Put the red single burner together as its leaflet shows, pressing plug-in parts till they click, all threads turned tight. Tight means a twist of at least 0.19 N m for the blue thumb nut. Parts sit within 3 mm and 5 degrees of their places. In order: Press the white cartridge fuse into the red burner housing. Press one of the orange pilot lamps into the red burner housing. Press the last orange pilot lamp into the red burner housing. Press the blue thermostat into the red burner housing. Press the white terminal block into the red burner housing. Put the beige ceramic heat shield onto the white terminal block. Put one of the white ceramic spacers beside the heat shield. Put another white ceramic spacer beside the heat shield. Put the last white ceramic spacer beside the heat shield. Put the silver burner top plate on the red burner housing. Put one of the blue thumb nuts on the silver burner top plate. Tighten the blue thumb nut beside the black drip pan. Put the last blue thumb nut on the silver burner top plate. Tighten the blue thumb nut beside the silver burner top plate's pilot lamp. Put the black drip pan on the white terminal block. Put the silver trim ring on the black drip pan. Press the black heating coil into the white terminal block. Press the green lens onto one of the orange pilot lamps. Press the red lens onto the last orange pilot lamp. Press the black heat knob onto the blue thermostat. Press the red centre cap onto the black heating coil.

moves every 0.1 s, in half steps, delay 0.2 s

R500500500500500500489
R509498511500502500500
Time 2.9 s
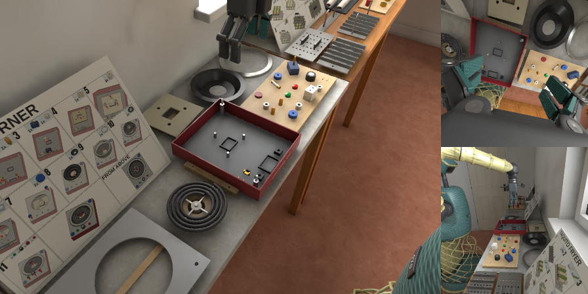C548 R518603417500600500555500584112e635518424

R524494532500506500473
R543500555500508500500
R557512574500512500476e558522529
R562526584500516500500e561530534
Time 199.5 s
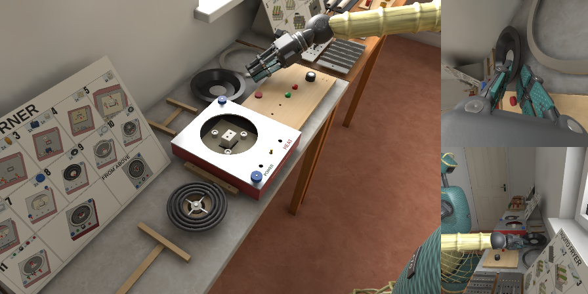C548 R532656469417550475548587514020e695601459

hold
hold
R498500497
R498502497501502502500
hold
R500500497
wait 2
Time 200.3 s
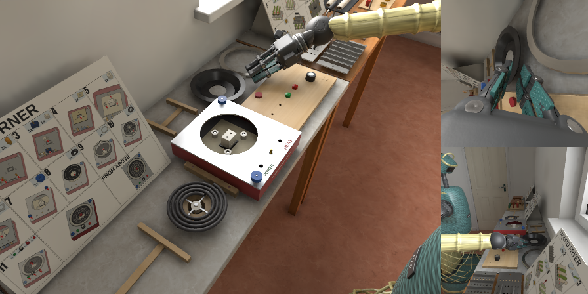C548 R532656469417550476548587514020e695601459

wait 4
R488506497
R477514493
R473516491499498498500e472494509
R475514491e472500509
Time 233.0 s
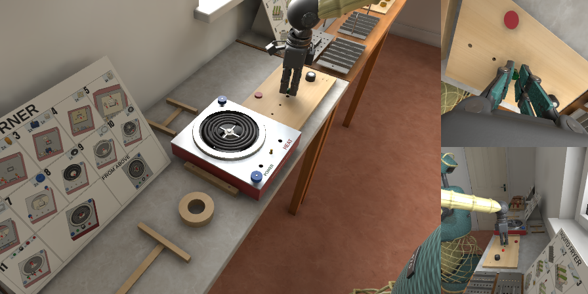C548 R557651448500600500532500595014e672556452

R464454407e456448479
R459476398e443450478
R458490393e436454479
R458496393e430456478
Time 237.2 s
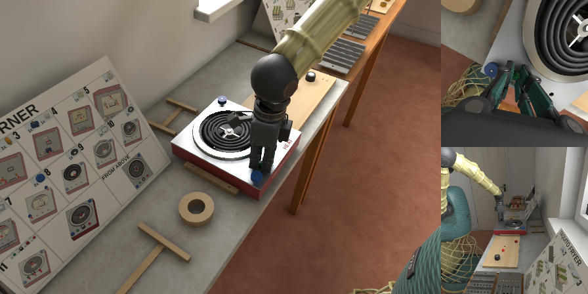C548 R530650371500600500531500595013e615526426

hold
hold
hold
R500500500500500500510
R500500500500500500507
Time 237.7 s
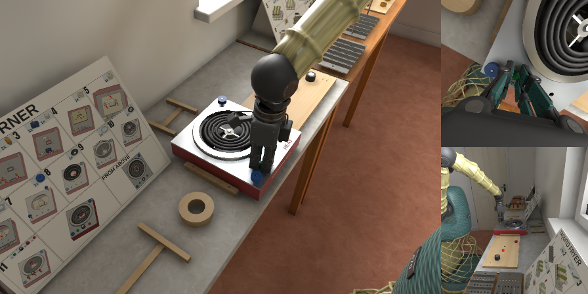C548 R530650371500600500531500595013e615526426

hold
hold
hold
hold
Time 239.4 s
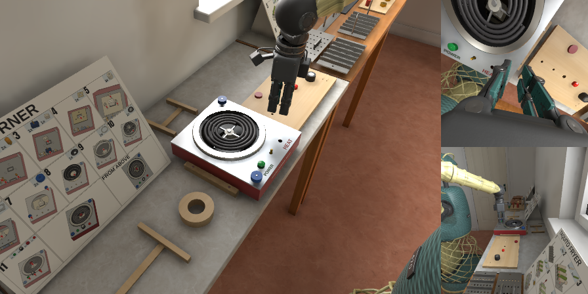C548 R543636410499600499531501595027e652538442

R533500598e555540519
R533502598e551540517
R534504600e547538515
R534512597e541538514
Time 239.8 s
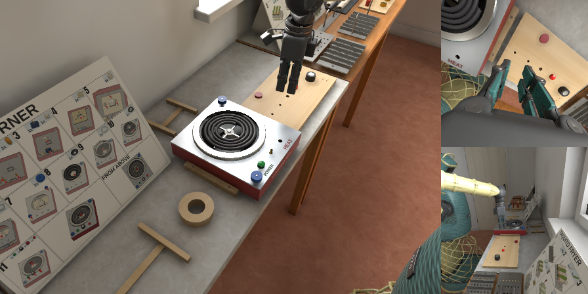C548 R551636431499600499531501595027e666547447

R534522593e535538513
R525538579e524538515
R519550561e513534513
R511548534e505522509
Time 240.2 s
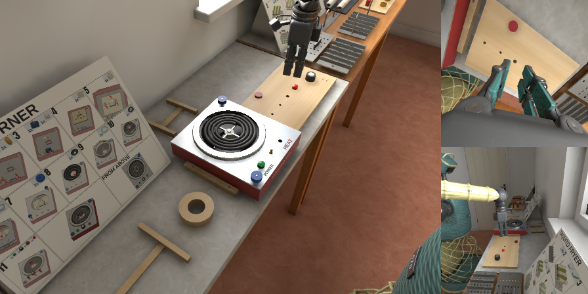C548 R558639452500600499531501595027e676556451

R504536515502502499500e498512507
R501522504
R500512500
hold
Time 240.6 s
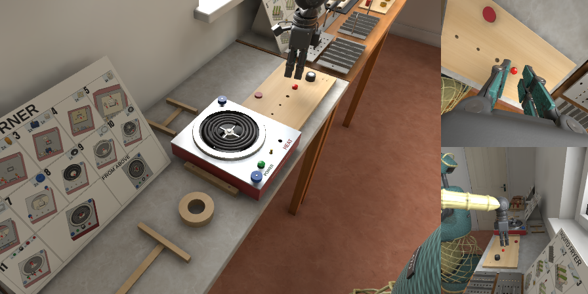C548 R561648461500600499532501595027e678561453

R499500498
hold
hold
hold
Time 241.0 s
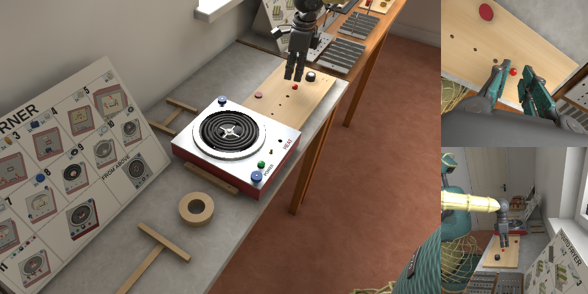C548 R561650461500600500532500595027e677562453

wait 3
R509514495
R517528492
R516536495
R508534497
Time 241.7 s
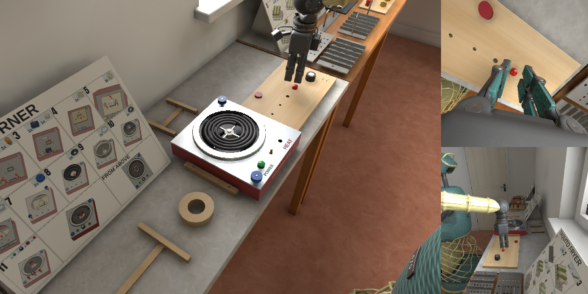C548 R562652461500600500532500595027e678562453

R503526498
R500516497
R500510500
R500506500e502510503
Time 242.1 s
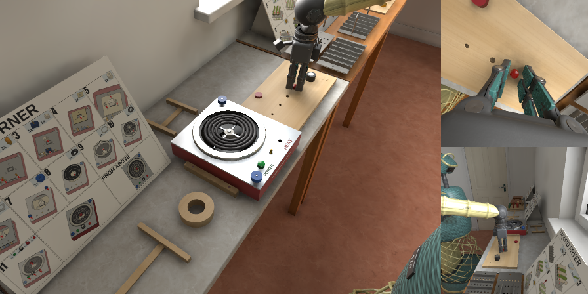C548 R564658460500600500532500595027e679564454

hold
hold
hold
R499498498501498502482
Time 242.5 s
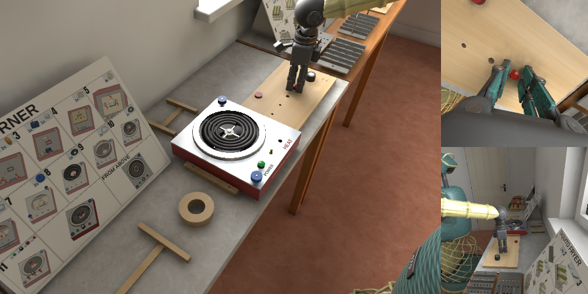C548 R564660460500600500532500595027e679566455

R499498498
R499498498500500500500
hold
hold
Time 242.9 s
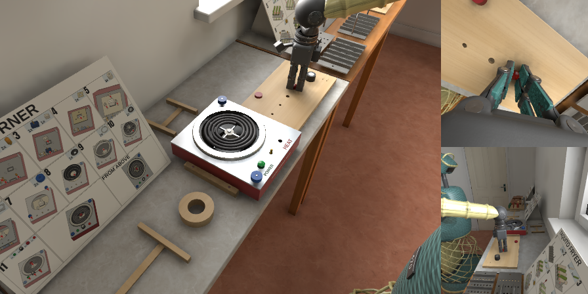C548 R564659460499600500531500595014e679566455

hold
R500500500
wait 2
R499470496
R498440491
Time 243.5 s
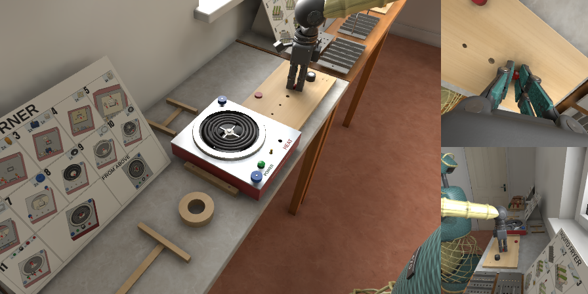C548 R564659460500600500531500595014e679566455

R491416472e505470486
R484414449e493462485
R474432424e477452483
R467454404e464448482
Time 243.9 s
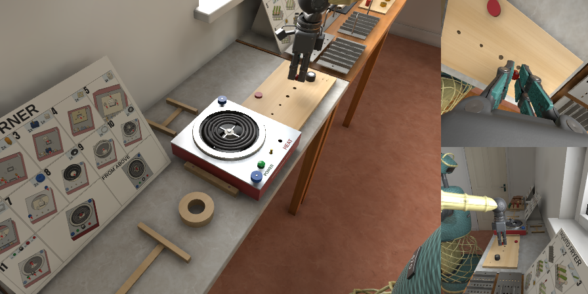C548 R562646456499600500532500595014e680562453

R464476397e452452484
R463490392e445454484
R463498390e441454482
R463498390e434454480
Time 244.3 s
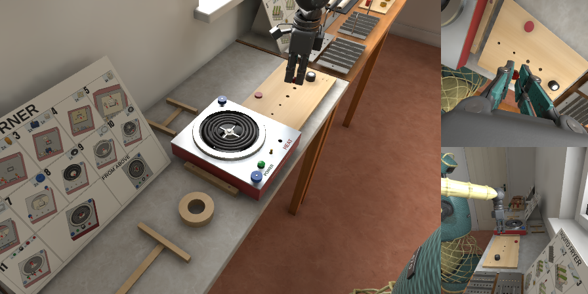C548 R556638436500600501532499595014e673551449

R461498391e432454477
R463500392e428456475
R464502394e426460473
R466504403e428464472
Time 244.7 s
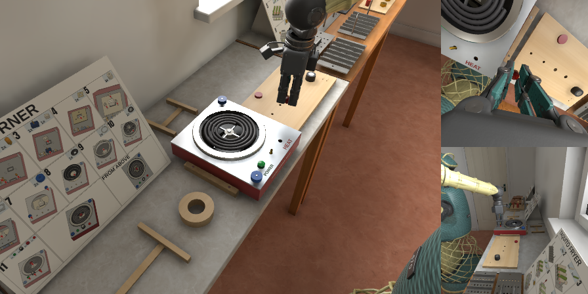C548 R547637410500600501532499595013e655538442

R475510425e441476480
R483512452e460488488
R492512476e476498495
R497512490e489502499
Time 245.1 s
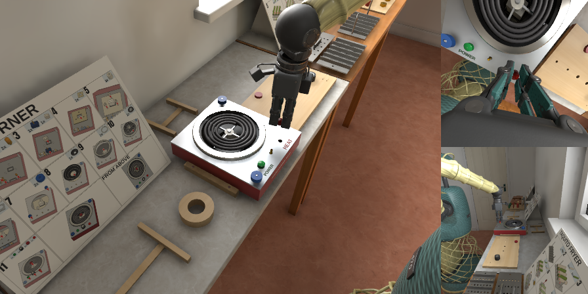C548 R542638395500600501532499595013e644532438

Re496502501
R499502498
hold
hold
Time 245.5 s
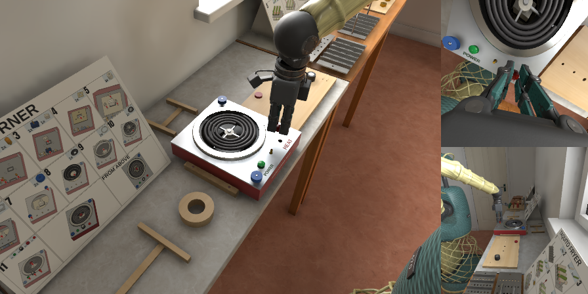C548 R541640393500600500532500595013e641532437

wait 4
R508512497
R514524495
R515532496502498499500
R509532498e490510507
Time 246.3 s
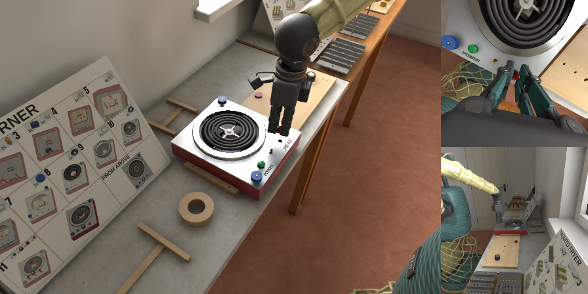C548 R542642392500600500532500595013e641532437

R503528498500500500500
R502524499
R502518499
R500516500
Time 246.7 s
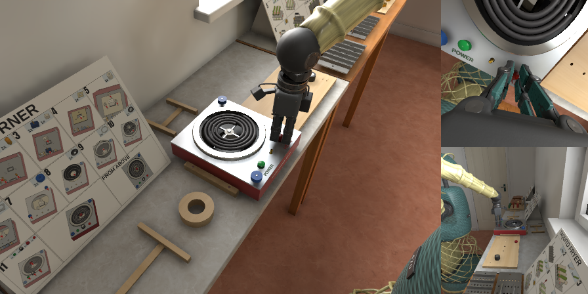C548 R543648392500600500531500595013e639533439

R500516500
R500520500
hold
R500518500
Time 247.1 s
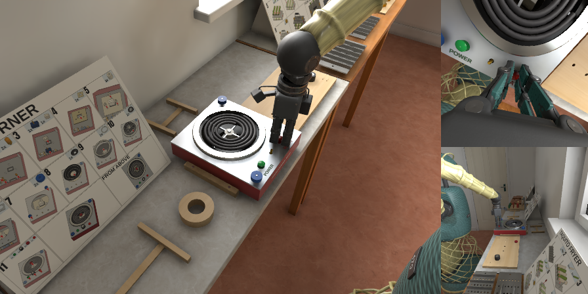C548 R543650392499600500531500595014e638534439

R500508500
R500500500
R502498499
hold
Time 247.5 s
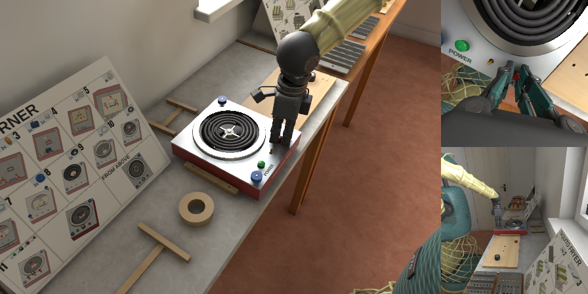C548 R543650392500600500531500595013e638533438

hold
hold
hold
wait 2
R500500500500500500500
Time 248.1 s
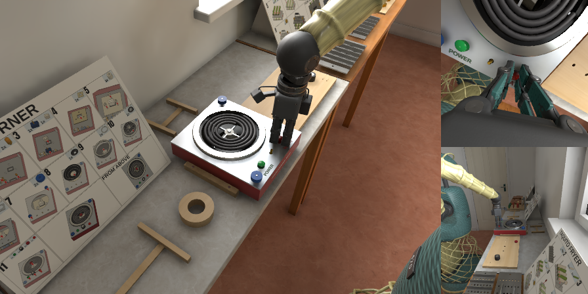C548 R543650392500600501531500595013e638533438

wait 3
R500500500500500500510
R500500500500500500507
hold
hold
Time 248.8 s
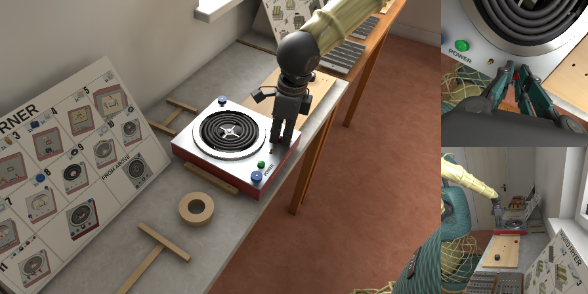C548 R543650392500600501531500595014e638533438

hold
hold
R501472502
R505448509499498498504
R515444536499494498500e560510512
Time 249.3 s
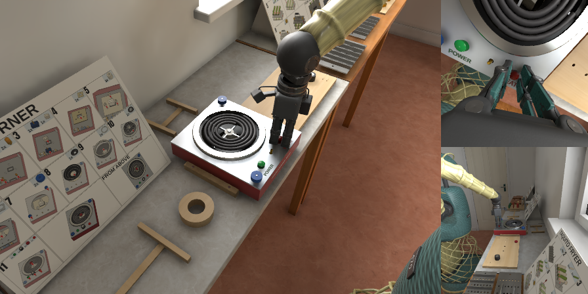C548 R543650392500600500531500595021e638533438

R527456568500488500504e581530526
R536472589500486500500e588542533
R539484596500484500504e584548531
R538494595502482499500e576554530
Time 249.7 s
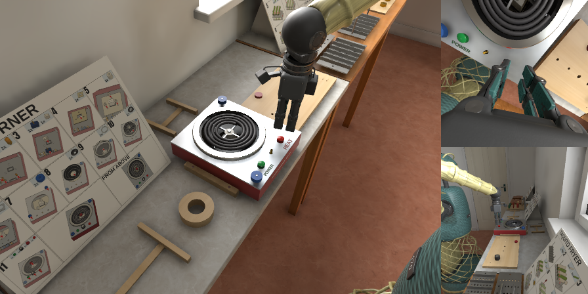C548 R546639400500600500527500596028e650535440

R539500596502482499503
R540502598502480499500
R538500599502480499504e566556520
R537500598502480499500e560558519
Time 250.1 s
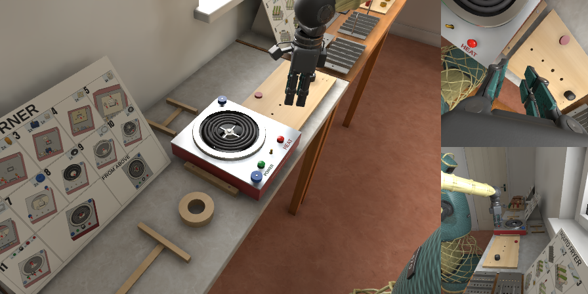C548 R555637420500600500514500599036e668547447

R537502598502482499503e557556515
R540502598502482499500e551552511
R539502596502480499500e547550509
R537506598502482499500e542548508
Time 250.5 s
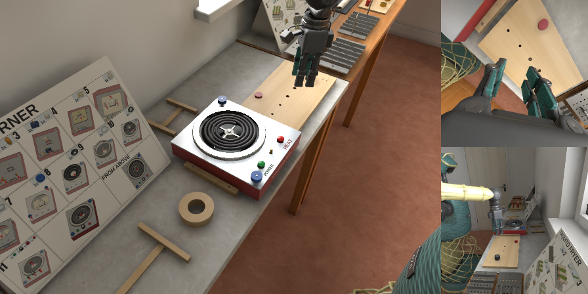C548 R564637444500600499498501600043e685562452

R536518593502484499500e533548507
R532532581502486499500e526544508
R524544565503488500500
R516544541504492499500
